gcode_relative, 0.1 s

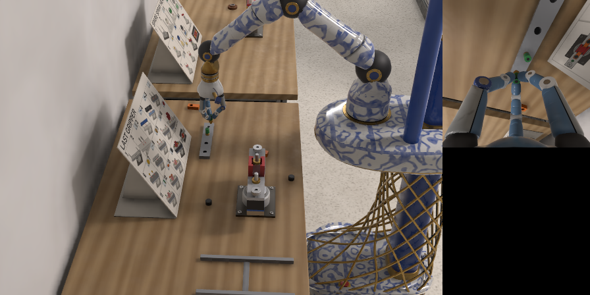R 591 -49 925, 1 -1 -100, 99 -14 1, 7, tips 0 -11 146, 10 5 146, -11 6 146. Base. Camera 408 1770 2142, 7 -80 -60, -100 -7 -2

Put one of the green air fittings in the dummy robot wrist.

G91 G1 X-10.5 Y18.1 Z9.1 A0.0 B0.0 C0.0 S12.4
